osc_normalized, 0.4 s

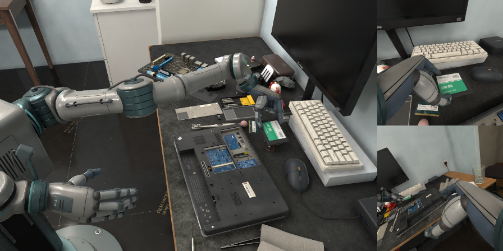R 411 90 175, 14 87 -48, 99 -13 6, 93, tips 15 -10 122, 21 103 119, 4 105 123, -13 105 119, -28 101 98. L 654 576 64, 35 -44 -82, -75 -66 3, 32, tips 15 -9 123, 15 -82 123, 7 -32 70, -8 -28 65, -17 -31 57. Camera 736 -168 691, -34 65 -67, 89 46 -1

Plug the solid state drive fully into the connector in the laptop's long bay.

[0.000, 0.000, 0.000, 0.000, 0.000, 0.000, -1.00, 0.000, 0.000, 0.000, 0.000, 0.000, 0.000, 0.000, 0.000, 0.000, 0.000, 0.000, 0.000, 0.000, 0.000, 0.000, -0.403, -0.323, 0.086, 0.035, 0.002, 0.044, 0.62, 0.000, 0.000, 0.000, 0.000, 0.000, 0.000, 0.000, -0.006, -0.003, 0.001, -0.009, -0.010, 0.000, 0.000, 0.000]
